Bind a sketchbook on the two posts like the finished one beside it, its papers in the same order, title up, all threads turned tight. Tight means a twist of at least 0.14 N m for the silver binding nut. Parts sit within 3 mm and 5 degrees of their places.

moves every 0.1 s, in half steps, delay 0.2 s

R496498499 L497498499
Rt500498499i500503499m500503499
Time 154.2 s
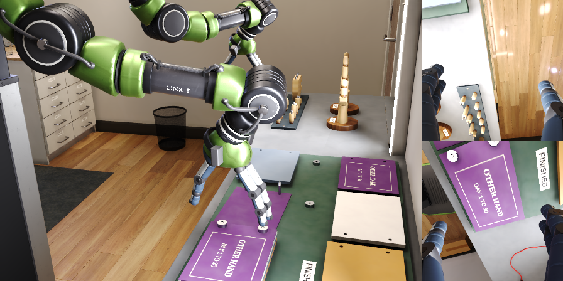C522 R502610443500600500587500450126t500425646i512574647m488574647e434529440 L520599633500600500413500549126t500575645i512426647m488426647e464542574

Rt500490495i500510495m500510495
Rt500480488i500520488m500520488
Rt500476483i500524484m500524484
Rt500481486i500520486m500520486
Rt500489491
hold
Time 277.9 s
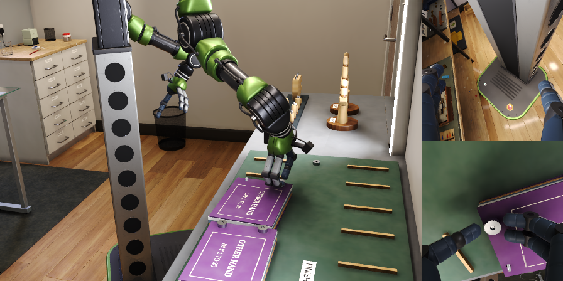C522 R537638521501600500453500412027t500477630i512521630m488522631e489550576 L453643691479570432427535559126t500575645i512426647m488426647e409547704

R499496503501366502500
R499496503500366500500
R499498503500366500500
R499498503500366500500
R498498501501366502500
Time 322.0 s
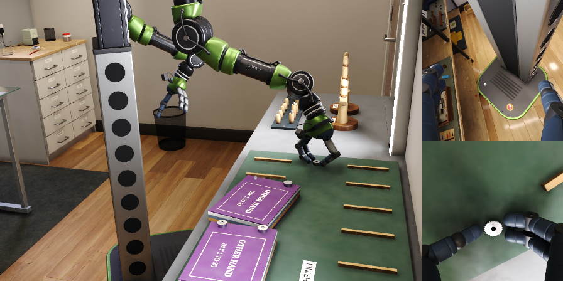C522 R569647566500600500434500575025t500479629i512520630m488521630e482556602 L453643691479570432427535559126t500575645i512426647m488426647e409547704

Rt500504500i500495500m500496500
Rt500504500i500495500m500496500
Rt500504500i500495500m500496500
Rt500499500i500501500m500496500
Rt500501499i500499499m500499500
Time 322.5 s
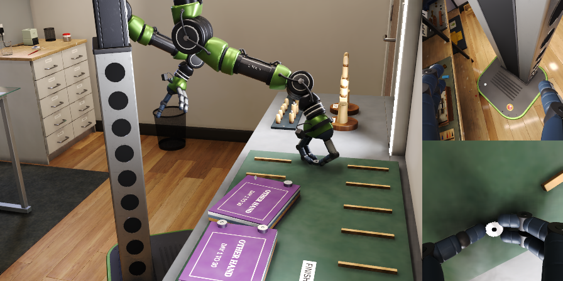C522 R569647566500600500434500575015t500483629i512514631m488516630e482556602 L453643691479570432427535559126t500575645i512426647m488426647e409547704

Rt500502499
Ri500498499
hold
R498498501m500499499
R498494501
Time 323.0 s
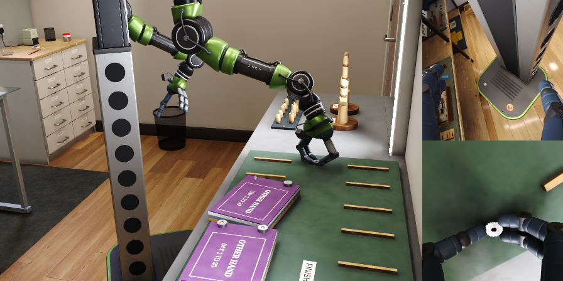C522 R569647566500600500434500575014t500484629i512514631m488516631e482556602 L453643691479570432427535559126t500575645i512426647m488426647e409547704

R498488501
R500482500
R500478500
R500476500
R498476501
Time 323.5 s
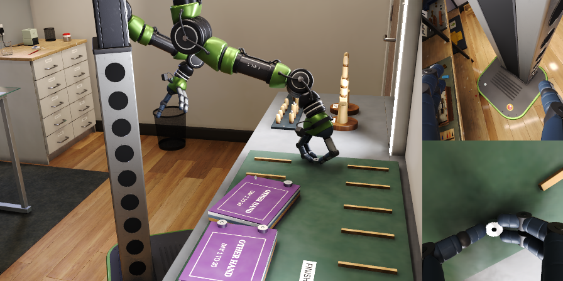C522 R569645566500600500434500575014t500484629i512514631m488516630e481556602 L453643691479570432427535559126t500575645i512426647m488426647e409547704

R498478501
R498484501
hold
hold
hold
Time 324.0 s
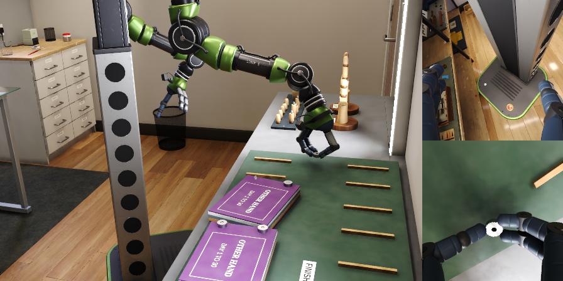C522 R569641566500600500434500575014t500484629i512514631m488516630e479556603 L453643691479570432427535559126t500575645i512426647m488426647e409547704

R493480492
R487462479500504500500
R467460448500510500500
R449474418500518500500
R433490395500522500500
R429496388500526500500
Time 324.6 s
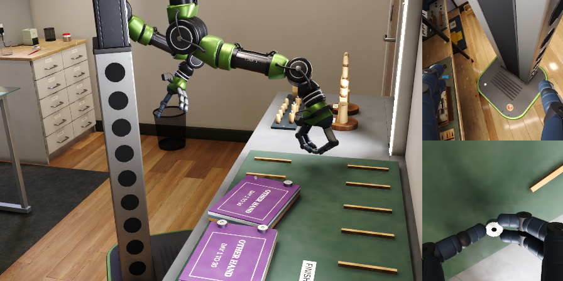C522 R567636563500600500436500577014t500484629i512514631m488516630e477556603 L453643691479570432427535559126t500575645i512426647m488426647e409547704

R429498386500526500500
R429498386498526501500
R428498384499524503500
R429496388499524503500
R439496400498522501500
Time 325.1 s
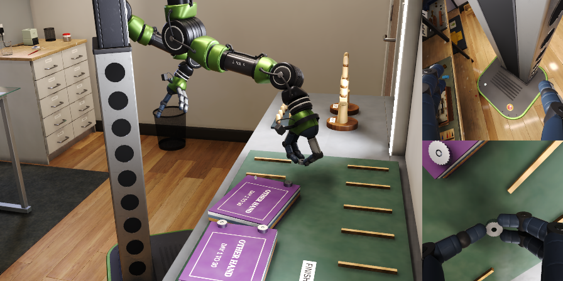C522 R552635539501600501451500587014t500484629i512514631m488516630e476556603 L453643691479570432427535559126t500575645i512426647m488426647e409547704

R450498421498518501500
R468498451
R485498478
hold
hold
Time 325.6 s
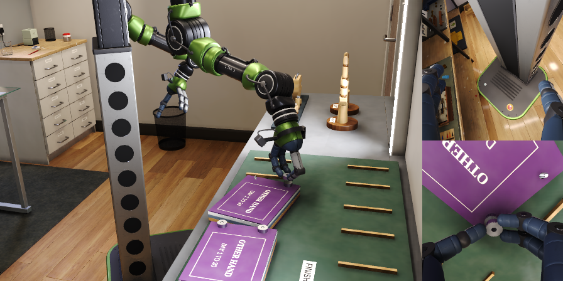C522 R540635519500600501464499593014t500484629i512514631m488516630e479556598 L453643691479570432427535559126t500575645i512426647m488426647e409547704

hold
B498504500
B492514500
B484527500
B478536500
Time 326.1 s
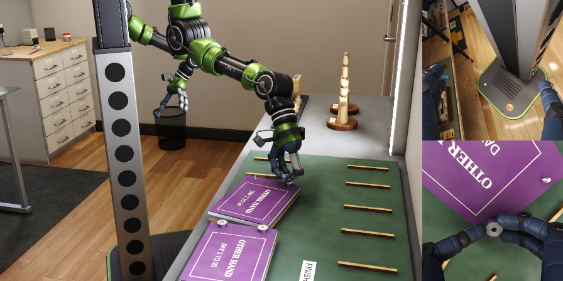C522 R539635519500600500464500593014t500484629i512514631m488516630e479556598 L453643691479570432427535559126t500575645i512426647m488426647e409547704

B478537500
B484528500
B492513500
hold
hold
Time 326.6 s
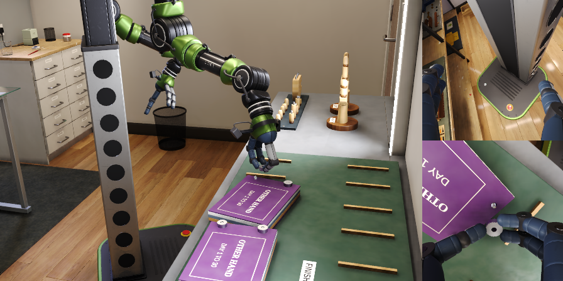C522 R525633534500600500464500593014t500484629i512514631m488516630e466556612 L439643706479570431427536559126t500575645i512426647m488426647e396547717

hold
hold
hold
hold
hold
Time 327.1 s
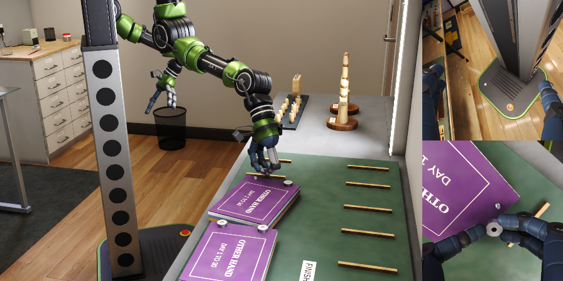C522 R527636531499600501465499593014t500484629i512514631m488516630e466556612 L441643704478570432427534559126t500575645i512426647m488426647e396548717

hold
hold
hold
hold
hold
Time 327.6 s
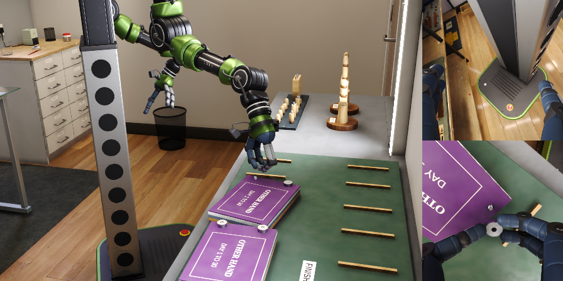C522 R526634533500600500464500593014t500484629i512514631m488516630e466556612 L439643705479570432427535559126t500575645i512426647m488426647e396547718

R489500499500492500500t500504498m500497498
R480502496499484498500i500497500m500496498
R474506491499478498500
R476508489499478498500t500503499m500497498
R482508491500484500500t500502499i500498499
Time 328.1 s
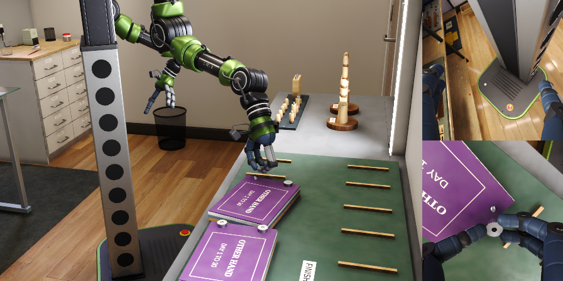C522 R525635532500600500461500592013t500484629i512514631m488516630e465556612 L440643705479570432427535559126t500575645i512426647m488426647e396547718

R490508495
R496508499
R501506502
R501508502
R501508502
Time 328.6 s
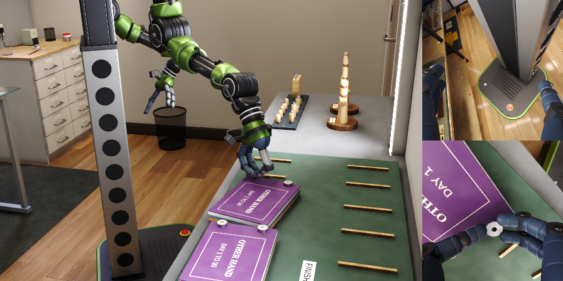C522 R521637530500600500451500587013t500484629i512514631m488516630e464556612 L440643705479570432427535559126t500575645i512426647m488426647e396547718

R498508501
R499508503500506500500
R498506501500532500500t500503499i500497499
R498502501500562500500t500502500i500498499m500497499
R498500501500588500500
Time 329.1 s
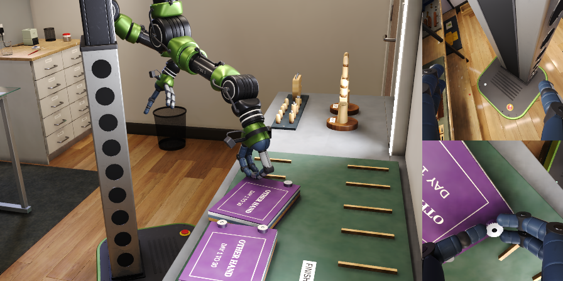C522 R521639530500600500452500588013t500484629i512514631m488516630e465556612 L440643705479570432427535559126t500575645i512426647m488426647e396548718

R498498501498606501500
R498498501498620501500
R498498501498628501500
R498498501498632501500
R498498501498634501500
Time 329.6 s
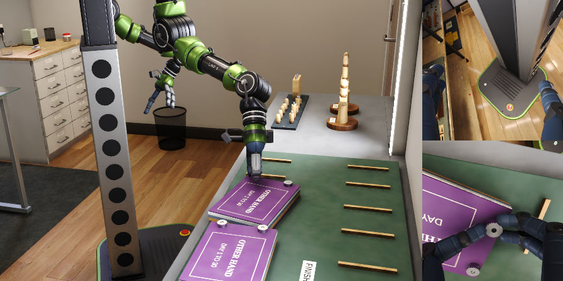C522 R521639531500600501513499599013t500484629i512513631m488516630e469555609 L440643705479570432427535559126t500575645i512426647m488426647e396547718

R499500503500636500500t500503498i500498498
R501500502500636500500i500497498
R501498502502636499500t500504498
R501498502502634499500
R501498502502634499500
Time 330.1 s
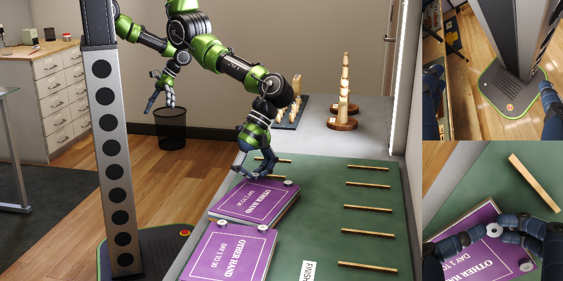C522 R521639531501600499590500543013t500484629i512513631m488516630e481551597 L440643705479570432427535559126t500575645i512426647m488426647e396547718

R501498502502634499500t500503499
R501498502502636499500
R503498501501636497500
R503498501501636497500
R502498499501636497500
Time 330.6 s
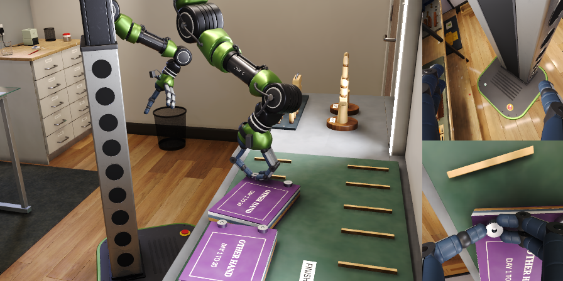C522 R521639531499600498585500447013t500484629i512513631m488516630e488545583 L440643705479570432427535559126t500575645i512426647m488426647e396547718

R502498499501636496500
R502498499501636496500
R502498499501636496500
R502498499501636496500
R502498499499636496500
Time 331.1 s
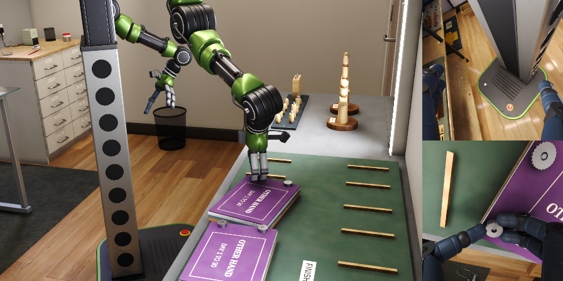C522 R522639531498600499500499400013t500484629i512513631m488516630e482545581 L440643705479570432427535559126t500575645i512426647m488426647e396547718

R501498497499636496500
R501498497499638496500
R499498498497638497500
R499498498497638497500
R499498498497636497500
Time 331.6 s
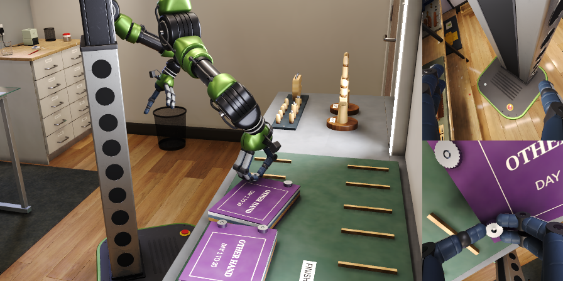C522 R522639531498600501416499446013t500484629i512513631m488516630e472552593 L440643705479570432427535559126t500575645i512426647m488426647e396547718

R499498498497634497500
R497498499495622497500
R497498499495610497500
R500498500495588497500
R502498499497556497500
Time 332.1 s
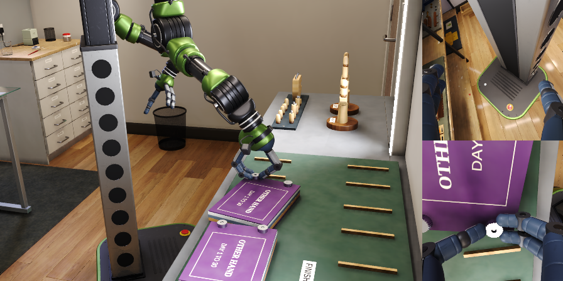C522 R522639531498600502409498542013t500484629i512513631m488516630e466556608 L440643705479570432427535559126t500575645i512426647m488426647e396547718

hold
hold
hold
hold
R500494500t500502499i500498499m500498500
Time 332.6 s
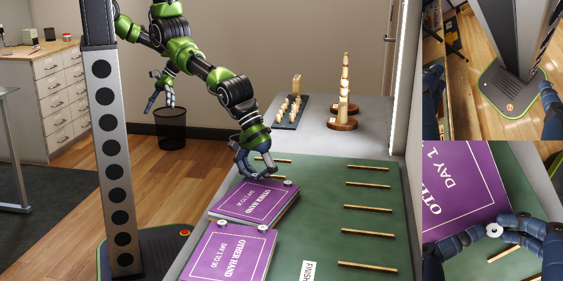C522 R521639530500600500433500574013t500484629i512513631m488516630e464556611 L440643705479570432427535559126t500575645i512426647m488426647e396547718

R500492500498494501500t500501500i500499500m500499500
R498492501500468500500t500499500i500501500m500501500
R499494503500438500500t500497500i500502499m500503499
R499494503500412500500t500496500i500504499m500504500
R501496502500390500500t500495500i500507500m500505500
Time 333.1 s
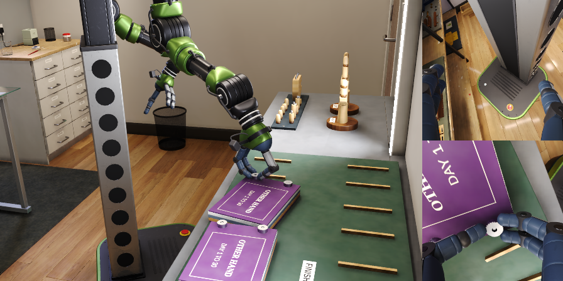C522 R522639530500600500426500567015t500483629i512515632m488517630e464556612 L440643705479570432427535559126t500575645i512426647m488426647e396548718

R500498500499376498500t500496500i500506500m500503500
R501498497499368498500
R500498500499366498500
R501498502500366500500m500500501
R499498503502366499500
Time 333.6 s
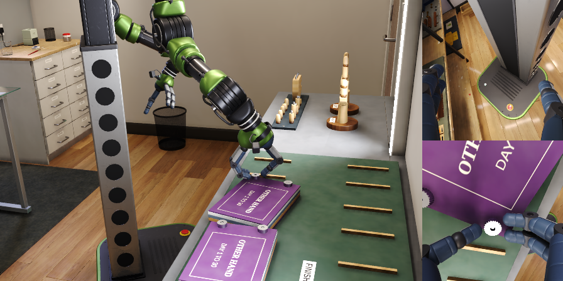C522 R522638531499600500401499488026t500478629i512521631m488521630e467555603 L440643705479570432427535559126t500575645i512426647m488426647e396547718

R499498503502366499500
R499496503502364499500
R498498501501364502500
R498498501501366502500
R497498503501366502500
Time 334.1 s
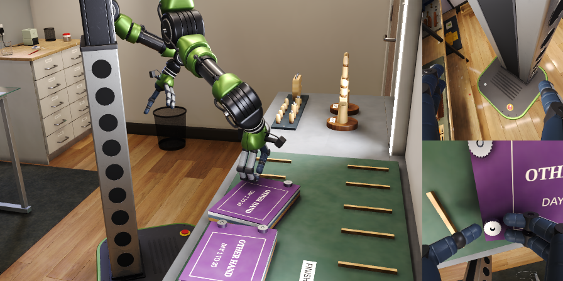C522 R522638531501600499457500410027t500478629i512522631m488522631e476550587 L440643705479570432427535559126t500575645i512426647m488426647e396547718

R497496503501366502500
R497496505501366502500
R499496503501366502500
R499498503501366502500
R498498501500366500500
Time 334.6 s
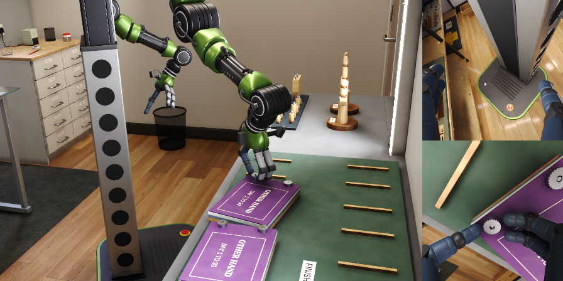C522 R521638531500600499554499416027t500478629i512522631m488522631e486544580 L440643705479570432427535559126t500575645i512426647m488426647e396547718

R499498503500366500500
R497498503498366501500
R497498503499366503500
R496498501499366503500
R498498501498366501500
